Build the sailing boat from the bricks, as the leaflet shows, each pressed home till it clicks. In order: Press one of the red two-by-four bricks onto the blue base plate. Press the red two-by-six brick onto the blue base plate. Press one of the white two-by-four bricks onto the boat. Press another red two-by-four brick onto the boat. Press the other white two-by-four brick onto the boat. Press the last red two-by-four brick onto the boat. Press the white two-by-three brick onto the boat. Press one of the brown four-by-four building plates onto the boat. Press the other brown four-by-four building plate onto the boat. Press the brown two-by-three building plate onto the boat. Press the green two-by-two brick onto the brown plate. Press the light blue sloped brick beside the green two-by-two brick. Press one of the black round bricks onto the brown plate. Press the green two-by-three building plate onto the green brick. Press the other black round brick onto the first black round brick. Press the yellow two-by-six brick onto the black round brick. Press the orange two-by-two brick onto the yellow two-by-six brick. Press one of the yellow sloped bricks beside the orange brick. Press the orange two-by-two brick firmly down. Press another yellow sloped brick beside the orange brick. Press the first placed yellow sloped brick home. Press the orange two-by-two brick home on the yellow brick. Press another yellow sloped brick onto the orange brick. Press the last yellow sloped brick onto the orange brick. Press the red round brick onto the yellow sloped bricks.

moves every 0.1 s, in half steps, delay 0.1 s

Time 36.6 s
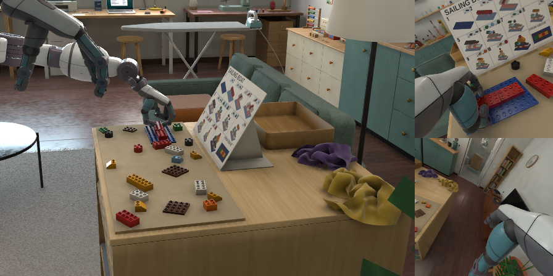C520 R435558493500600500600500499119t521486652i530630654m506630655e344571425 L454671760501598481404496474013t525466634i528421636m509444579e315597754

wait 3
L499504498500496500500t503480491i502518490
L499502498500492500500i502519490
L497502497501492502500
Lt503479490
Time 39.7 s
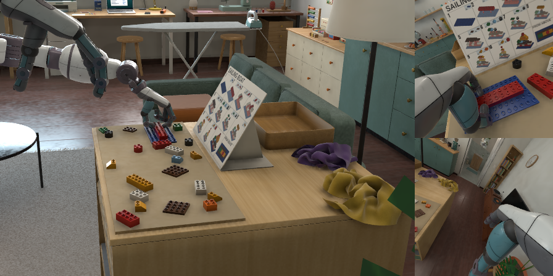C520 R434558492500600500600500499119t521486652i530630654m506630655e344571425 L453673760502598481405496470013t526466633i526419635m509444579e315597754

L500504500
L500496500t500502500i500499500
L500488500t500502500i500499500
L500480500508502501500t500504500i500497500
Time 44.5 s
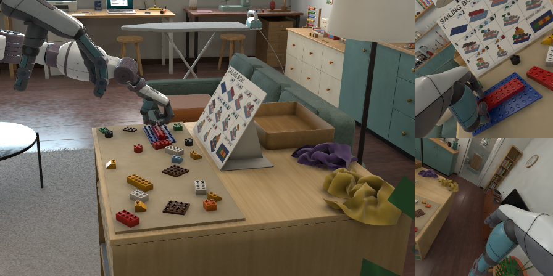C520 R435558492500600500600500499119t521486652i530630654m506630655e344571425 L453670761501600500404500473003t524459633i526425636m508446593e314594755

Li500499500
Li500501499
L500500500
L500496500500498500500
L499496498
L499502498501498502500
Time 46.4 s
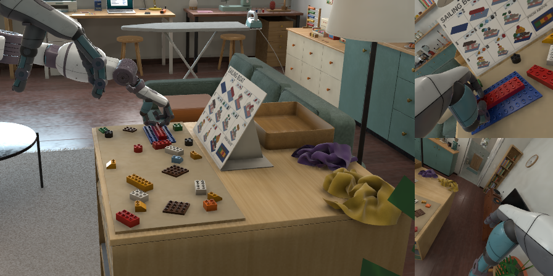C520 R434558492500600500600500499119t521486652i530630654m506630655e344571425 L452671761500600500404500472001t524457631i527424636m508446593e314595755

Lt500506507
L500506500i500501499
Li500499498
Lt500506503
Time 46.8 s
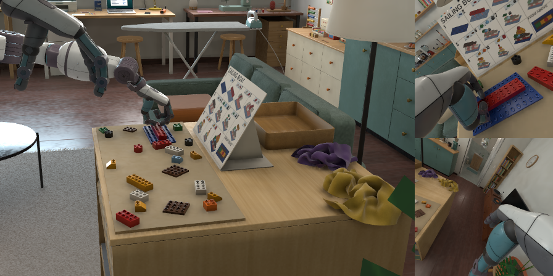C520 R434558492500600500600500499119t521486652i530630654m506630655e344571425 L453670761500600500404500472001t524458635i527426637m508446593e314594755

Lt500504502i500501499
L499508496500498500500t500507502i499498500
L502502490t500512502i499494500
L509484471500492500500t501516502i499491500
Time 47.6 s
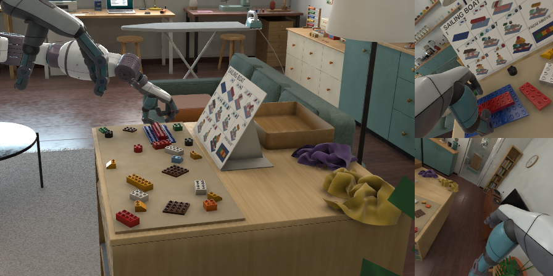C520 R434558493500600500600500499119t521486652i530630654m506630655e344571425 L457662745500600500410500457029t524477636i525410636m508446593e319598753

L545488370501462502500t496507512i497490513e582562460
L547498368501462502500t498507514i498490516e594568449
L546504367501462502500t502509511i499495510
L546502367503462500500t502506506i500496505
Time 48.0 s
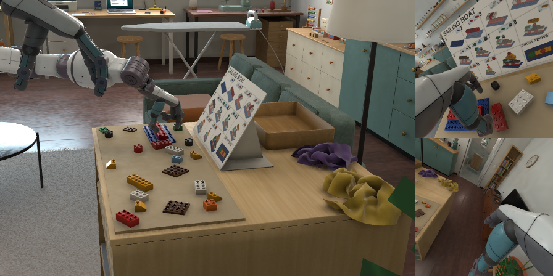C520 R435558493500600500600500499119t521486652i530630654m506630655e344571425 L466660720500600499424500435045t522487651i522396653m508446593e336611744

L543500367503460500500t502504502i500498501
L543502367501460502500t501501500e612554407
L546502367501462502500t501501500i500499500e614544400
L546502367501462502500t498501500e612538391
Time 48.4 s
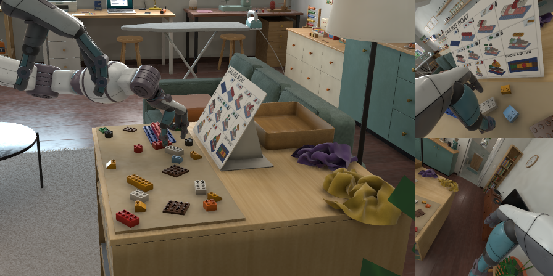C520 R435558493500600500600500499119t521486652i530630654m506630655e344571425 L475660694501600499444500417050t524490653i522394655m508446593e357622727

L544504365501462502500e608536381
L544502365501462502500e605526374
L543502367501462502500e599516368
L541504374501464502500e595474393
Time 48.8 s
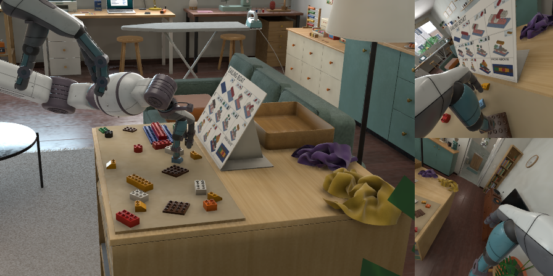C520 R435558493500600500600500499119t521486652i530630654m506630655e344571425 L483661669500600499468499405051t522491653i522393655m508446593e377628703

L539502386503468500500e592424422
L536500399503470500500e588398434
L535504395500468500500e584404413
L537506388500466500500e577424390
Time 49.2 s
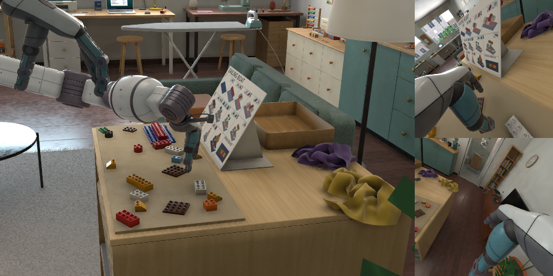C520 R435558493500600500600500499119t521486652i530630654m506630655e344571425 L490661646500600500490500401051t522491653i522393655m508446593e395612687

L535508397500470500500e561448388
L527508418500476500500e542470405
L516506451497486500500e522484441
L507502478497494500500
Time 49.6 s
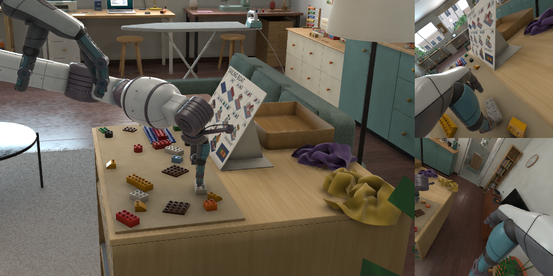C520 R435558492500600500600500499119t521486652i530630654m506630655e344571425 L496663629500600501507501400051t522491653i522393655m508446593e404604668

L502500496
L500502500500500500500
hold
hold
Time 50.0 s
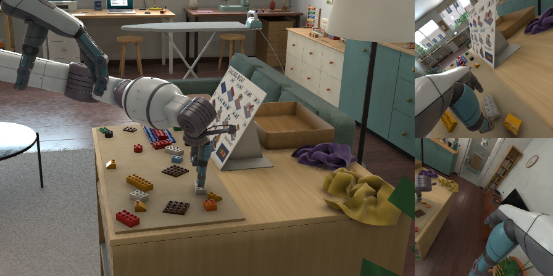C520 R435558493500600500600500499119t521486652i530630654m506630655e344571425 L496663629500600500508500400051t522491653i522393655m508446593e405604666

hold
Lt500501500i500498500
Lt499506501i499492501
Lt500514501i500484500
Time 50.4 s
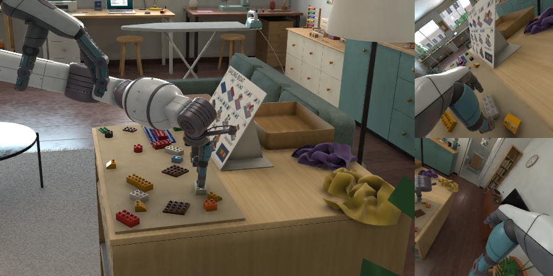C520 R435558493500600500600500499119t521486652i530630654m506630655e344571425 L496663629500600500508500400054t522493653i521390655m508446593e405604666

Lt500518499i500483498
Lt501516498i501487498
Lt500509498
hold
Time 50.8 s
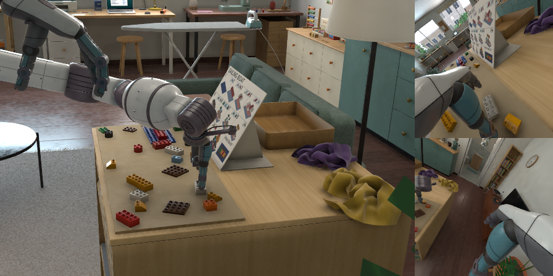C520 R435558492500600500600500499119t521486652i530630654m506630655e344571425 L496663629500600500508500400083t522513652i522371653m508446593e405604666

Li500499500
hold
hold
Lt500497501i500504501
Lt500493502i500506502e501490502
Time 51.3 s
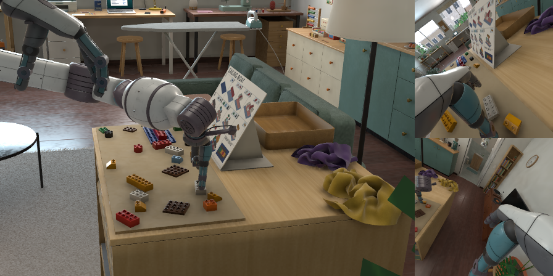C520 R435558493500600500600500499119t521486652i530630654m506630655e344571425 L496663629500600500508500400084t521513652i522371653m508446593e405604666

L500502500500498500500t500491501i500508501
L501502502t500489501i500508500e504484502
L500512503500498500500t500490499i500509499e501492502
L501516504500498500500t499491499i499509499
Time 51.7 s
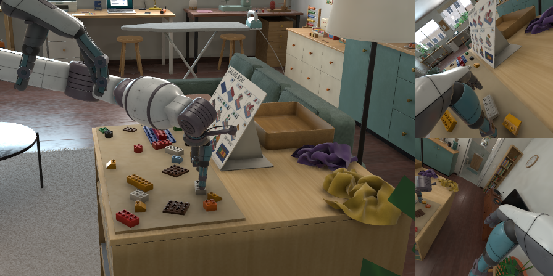C520 R435558493500600500600500499119t521486652i530630654m506630655e344571425 L496664629500600500509500400066t522502654i522384655m508446593e405602666

L500522503t499491500i499504500
L500526500t500496500i500505500
L500526500t500499500i500503500
L500524500t501495500i501508500m500500498
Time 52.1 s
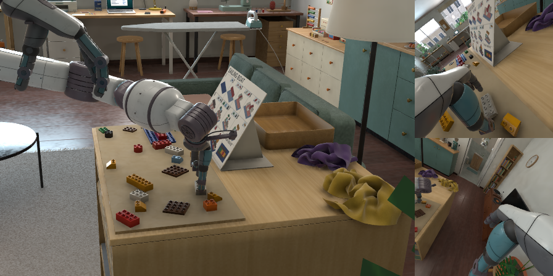C520 R435558493500600500600500499119t521486652i530630654m506630655e344571425 L496668629500600500510500400053t521493653i521391654m508446593e405604665

L500522500t500499500i500501500m500500499
L500514500t500496500i500504500
L501506502t500501500i500498500m500500501
hold
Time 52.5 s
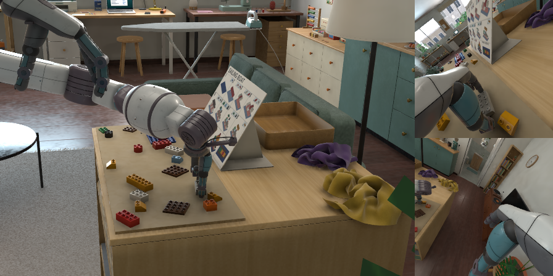C520 R435558493500600500600500499119t521486652i530630654m506630655e344571425 L496672629500600500510500400048t521490653i522396654m508446592e405605665

Lt500501500
hold
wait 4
L500500503
hold
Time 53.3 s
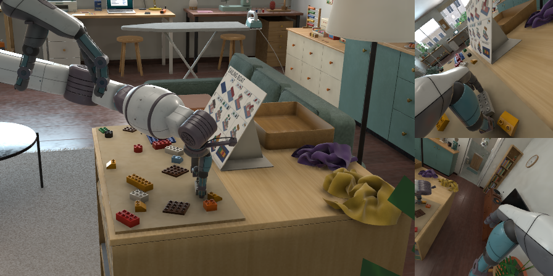C520 R435558493500600500600500499119t521486652i530630654m506630655e344571425 L496672629500600500510500400050t522491653i522394654m508446593e404605665

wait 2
Lt500498500i500503500
Lt500494500i500506500
Lt500491500i500509500
Lt500490500i500505500
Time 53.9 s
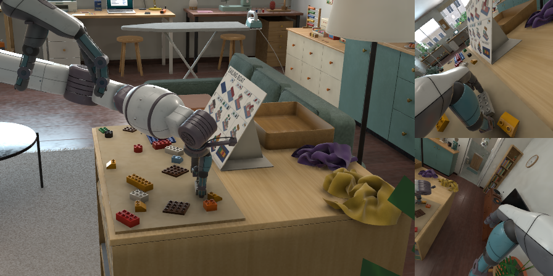C520 R435558493500600500600500499119t521486652i530630654m506630655e344571425 L496672630500600500510500400045t522487653i522398654m508446593e404605665

Lt500496500i500505500
Lt500501500i500502500
Lt500491499i501513499m500500498
Lt501479497i502522497m500501496
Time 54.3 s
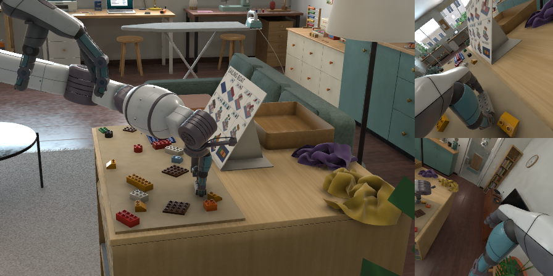C520 R435558493500600500600500499119t521486652i530630654m506630655e344571425 L496672630500600500510500400039t522484653i522402655m508446593e404605665

Lt502472495i504527495
Li504525495m500500496
L500498500i504526495m500500496
L500494500t501475496i502525495m500500496
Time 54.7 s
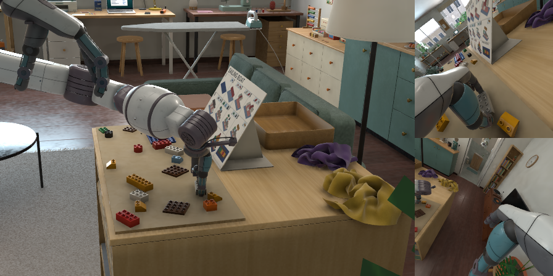C520 R435558493500600500600500499119t521486652i530630654m506630655e344571425 L496672630500600500510500400036t521481653i523404655m509446588e404605665

L498486504t502477497i502523496m500500496
L493470517500506500500t502478497i502522497m500500496
L488456535500512500500t502480497i503520497m500500496
L479454564500524500500t501481497i502519497m500500497e478472599
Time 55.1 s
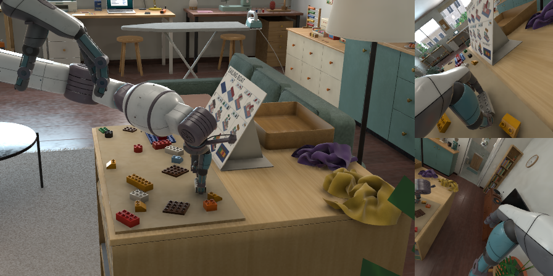C520 R435558492500600500600500499119t521486652i530630654m506630655e344571425 L496668631500600500507500400036t522482653i521404655m509446583e404603671

L469464589500532500500t501483498i502517498m500499497e460472628
L460480612498540501500t501484498i502516498e442476646
L458490622498544501500m500498499e428480648
L455500625498546501500t501485498i502515498e417482645
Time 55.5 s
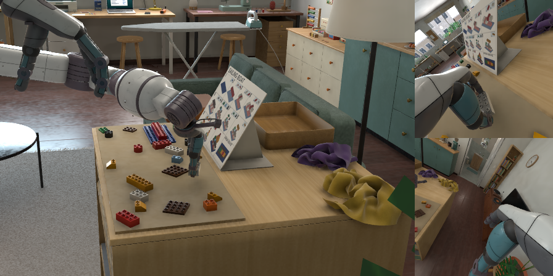C520 R435558492500600500600500499119t521486652i530630654m506630655e344571425 L491662646501600501488501401037t522482653i521404655m509446579e397599690

L454504623498546501500e409482636
L456498623498544501500e401480627
L456500623500544500500e394476619
L455502625500546500500e388476612
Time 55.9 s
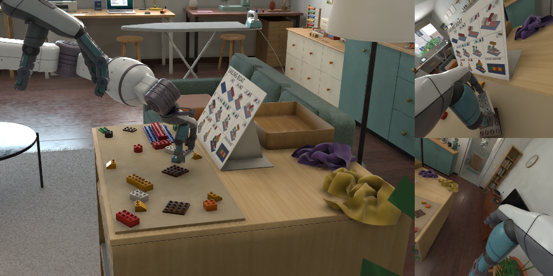C520 R435558493500600500600500499119t521486652i530630654m506630655e344571425 L481661674500600501454501411037t522482653i521404655m509444579e374594723

L455500625497546500500e383474603
L456498626497546500500e379472593
L456498626497546500500e380472581
L458500625499546498500e379474571
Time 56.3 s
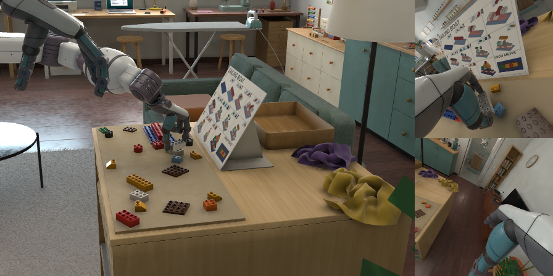C520 R435558493500600500600500499119t521486652i530630654m506630655e344571425 L472662699500600501428501430037t522482653i521404655m509444579e351589742

L456500623499544498500e387474559
L456500623499544498500
L460500618497542500500
L466500601497536500500
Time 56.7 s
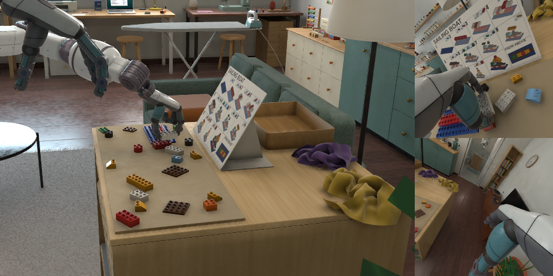C520 R435558493500600500600500499119t521486652i530630654m506630655e344571425 L464661723501600501410501456037t522482653i521404655m509444579e330584752

L475500578497528500500
L484500549499516498500
L493500525499508498500
L498500507
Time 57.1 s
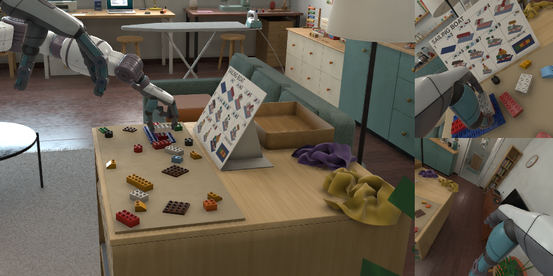C520 R435558493500600500600500499119t521486652i530630654m506630655e344571425 L459661736501600500404501471037t522482653i521404655m509444579e322582754

hold
hold
hold
L500504500
L500508500497500500500
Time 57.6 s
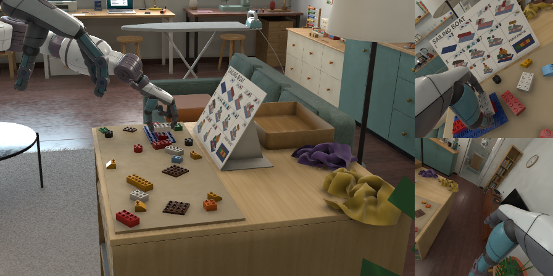C520 R435558493500600500600500499119t521486652i530630654m506630655e344571425 L459662737502600500404501472037t522482653i521404655m509444579e322582754

L500514500
L501514502499502498500
L500512500
L498508501
